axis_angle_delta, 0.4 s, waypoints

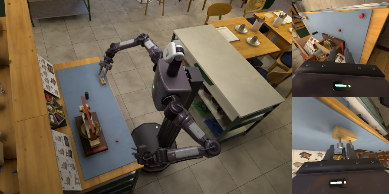R 497 -460 77, 41 58 -71, -82 58 0, 40. L 310 348 210, 42 -58 -70, 0 77 -64, 26. Base. Camera 481 858 1490, -20 -58 -79, -98 15 13

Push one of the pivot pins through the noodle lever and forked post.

right position: 0.0 0.0 0.0; rotation: -0.54 -0.44 0.72 0.5; gripper: 0.0
left position: 0.0 -0.1 0.1
base: 0.0 0.0 0.0
